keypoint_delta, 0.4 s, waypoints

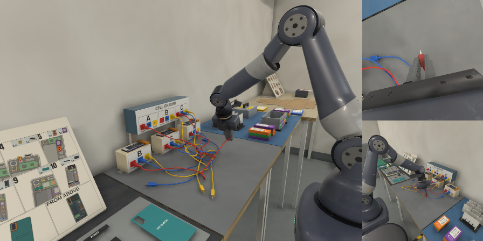R 210 336 858, 27 91 33, 76 1 -65, 12. Base. Camera 410, -1 28 96, 100 4 0

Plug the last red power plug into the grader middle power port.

R474465492479501504467500530 B500500500
